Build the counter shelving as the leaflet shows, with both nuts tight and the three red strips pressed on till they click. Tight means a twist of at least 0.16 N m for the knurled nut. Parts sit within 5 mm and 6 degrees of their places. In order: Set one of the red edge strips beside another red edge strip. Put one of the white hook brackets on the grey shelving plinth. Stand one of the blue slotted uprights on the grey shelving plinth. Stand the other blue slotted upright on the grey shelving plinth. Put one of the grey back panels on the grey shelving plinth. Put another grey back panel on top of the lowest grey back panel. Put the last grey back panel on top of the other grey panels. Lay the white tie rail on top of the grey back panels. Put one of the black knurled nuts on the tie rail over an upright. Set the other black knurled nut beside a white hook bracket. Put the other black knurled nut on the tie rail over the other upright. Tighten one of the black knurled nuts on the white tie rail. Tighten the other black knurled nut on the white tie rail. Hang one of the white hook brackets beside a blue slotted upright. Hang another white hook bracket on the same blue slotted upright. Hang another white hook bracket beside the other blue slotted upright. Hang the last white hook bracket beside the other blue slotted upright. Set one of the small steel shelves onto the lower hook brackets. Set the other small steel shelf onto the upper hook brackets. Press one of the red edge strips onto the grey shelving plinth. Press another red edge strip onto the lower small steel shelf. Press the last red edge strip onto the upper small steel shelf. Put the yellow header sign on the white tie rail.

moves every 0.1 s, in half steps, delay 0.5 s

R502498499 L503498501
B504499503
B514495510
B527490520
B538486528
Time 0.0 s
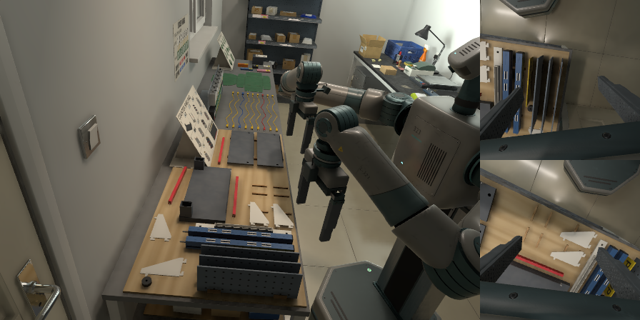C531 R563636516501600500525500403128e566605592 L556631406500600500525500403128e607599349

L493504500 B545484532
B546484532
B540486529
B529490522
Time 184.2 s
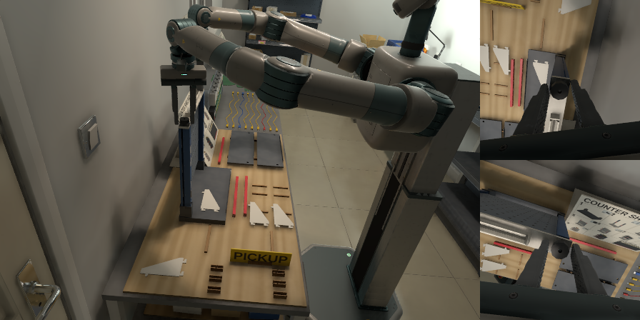C531 R467606564500600500477500597039e540548608 L464606484500600500406500465038e530550429

R502498499500352500500 L504498500502350499500e499494510
R502498499500352500500 L503498501502352499500
R502498499500352500500 L503498501500352500500
R504498500500350500500 L502498499500352500500e500490512
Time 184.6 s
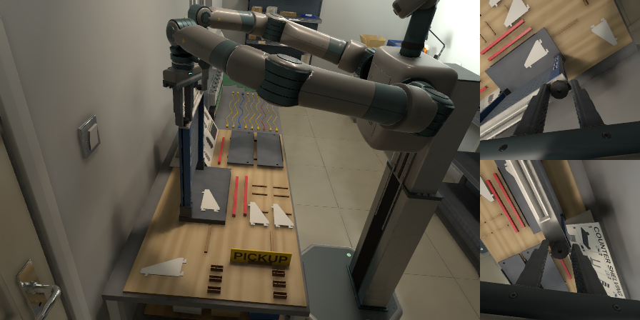C531 R467606564500600500413500549039e540550609 L464606484500600500463500407038e530549429

R504498500500350500500 L504498500500350500500
R504498500502350499500 L504498500500350500500
R503498501503350501500 L504498500500350500500e500492512
R502498499501352502500 L503498501500352500500
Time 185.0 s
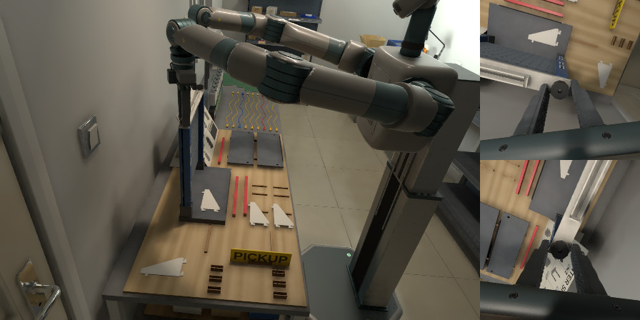C531 R467606564500600500405500468039e539551609 L464606484500600500545500411038e530547430

R503498501500376500500 L502496499500376500500
R504498500500420500500 L503496501500420500500
hold
hold
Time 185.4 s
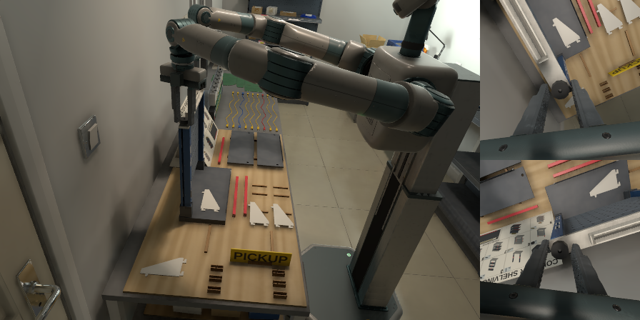C531 R467606564500600500461500408039e539552609 L464606484500600500596500473038e531545430

hold
hold
R503498501500500500462 L503498498501500502462
hold
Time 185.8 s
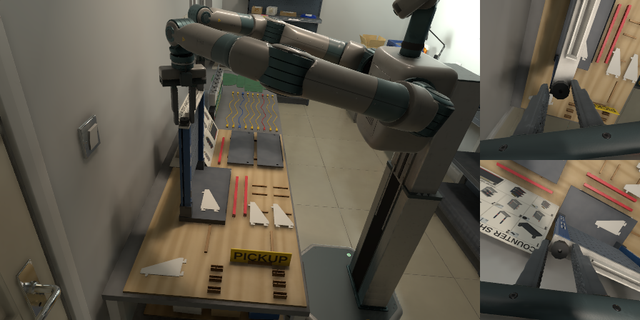C531 R467606564500600500531500405039e539553609 L464606484501600500590499543038e531543430

hold
hold
hold
hold
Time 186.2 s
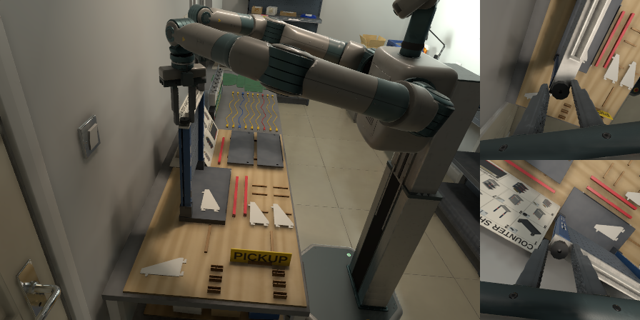C531 R467606564500600500536500407039e539553609 L464606484501600500588499548038e531543431

hold
hold
R502498499500508500500e499496491 L503498501498508501500
R502498499500548500500 L503498501498548501500
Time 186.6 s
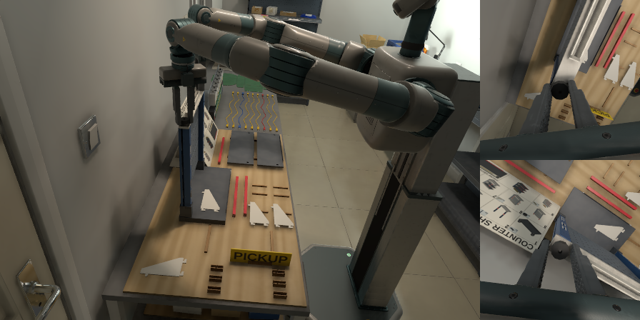C531 R467606564500600500536500407028e539553609 L464606484500600501588500548029e531543430

R502498499500592500500 L503498501500592500500e494510513
R504498500500628500500 L502498499500628500500
R504498500500642500500 L503498498500642500500
R504498500500648500500 L503498498501648502500e492516507
R503498501500648500500 L503498498501648502500
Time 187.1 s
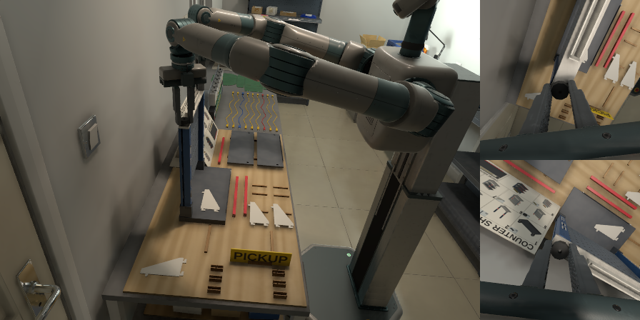C531 R467606564500600500534500406028e539553609 L464606484500600500589500546029e531543430

R503498501500650500500 L504498500500650500500
R504498500501650502500 L503498501500650500500e496516509
R504498500501650502500 L503498501500650500500
R504498500501650502500 L503498501500648500500
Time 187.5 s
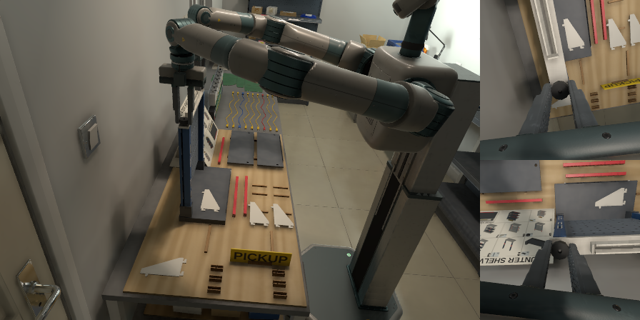C531 R467606564500600500477500403028e539552608 L464606484500600500600500491029e531545430

R503498501498648501500 L503498501501648502500e495512508
R503498501498648501500 L503498501500650500500
R503498501501648502500 L504498500500650500500
R502498499501650502500e498490489 L504498500500650500500e498512508
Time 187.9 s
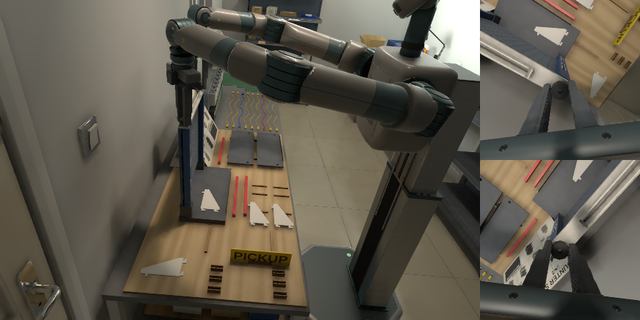C531 R467606564500600500408500461028e539551608 L464606484500600500551500414029e530547430

R502498499501650502500 L504498500500650500500
R504498500501650502500 L504498500500650500500
R504498500501650502500 L503498501500648500500e496512512
R503498501501650502500 L503498501500648500500
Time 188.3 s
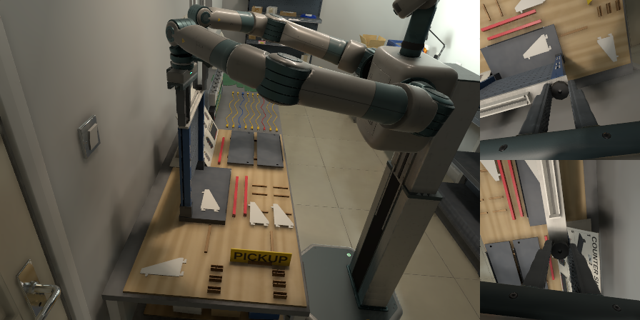C531 R467606564500600500409500542028e540550608 L464606484500600500470500404029e530548430

R503498501501650502500 L502498499500648500500
R503498501501650502500 L503498501500650500500e498512508
R504498500500648500500 L504498500500650500500
R504498500500648500500 L504498500500650500500e498508508
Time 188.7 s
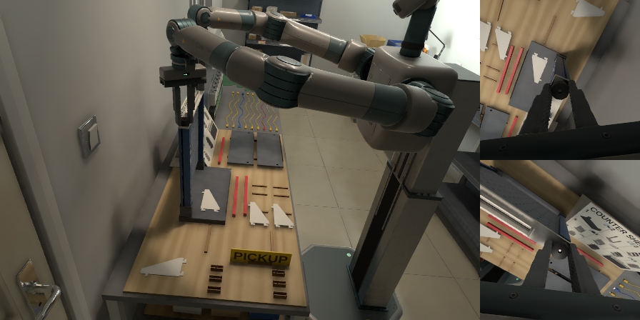C531 R467606564500600500461500592028e540548608 L464606484500600500414500449029e530550429

R504498500500648500500 L504498500500650500500
R504498500500650500500 L503498498500650500500e496504512
R503498501500650500500 L503498498500650500500
R503498501500650500500e498488485 L503498498500648500500
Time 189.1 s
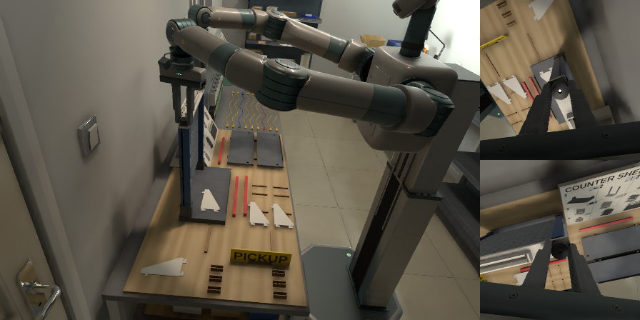C531 R467606564500600500551500586028e540547608 L464606484500600500408500539029e529551430

R503498501500650500500 L503498498500648500500
R503498498500642500500 L502498499500642500500
R503498498500604500500 L503498501500604500500
R503498498500550500514 L503498501498550501515e497500514
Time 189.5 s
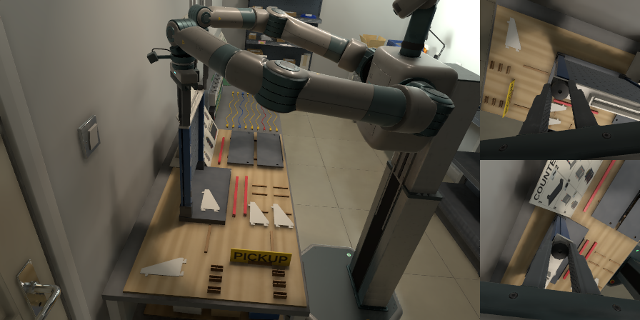C531 R467606564500600500598500520028e541545608 L464606484500600500468500595029e529552429

R504498500500476500510 L504498500498476501509
R504498500500414500500 L504498500500414500500
R503498501500374500500 L504498500500374500500e500498507
R503498501500356500500 L502498499500356500500
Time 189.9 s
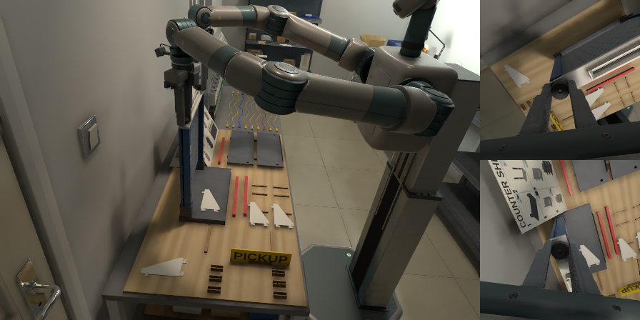C531 R467606564500600500581500442028e541542608 L464606484500600501547499588029e529553429

R502498499500352500500 L502498499500352500500
R503498501500350500500 L503498501500352500500e499494510
R503498501500350500500 L504498500500352500500
R503498501500350500500 L504498500500350500500
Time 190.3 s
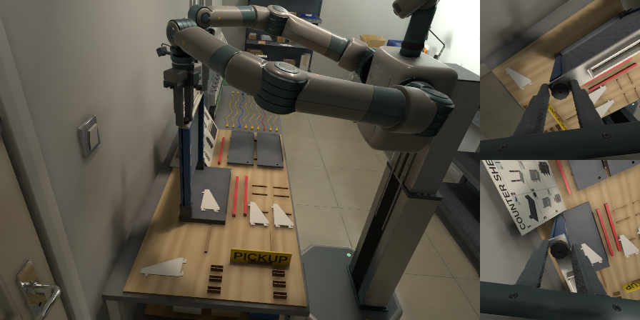C531 R467606564500600500588500452038e541542607 L464606484500600500535500594038e529553429

R504498500500352500500 L504498500500350500500e497496511
R504498500500352500500 L503498501500350500500
R504498500500352500500 L502498499500350500500
R503498501500350500500 L503498501500352500500e501494509
